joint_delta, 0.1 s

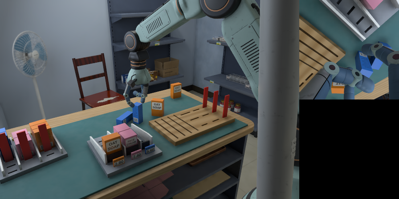R joints -12 21 88 -2 62 3, 499 109 1011, 0 0 -100, 98 18 0, 45, tips 0 29 103, 28 16 147, -27 16 147. Torso joints 247. Base. Camera -195 536 1378, 76 -52 -40, -57 -82 -3

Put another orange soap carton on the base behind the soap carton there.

R544517469505509619501t500500500i501500500m500500500 B500500500
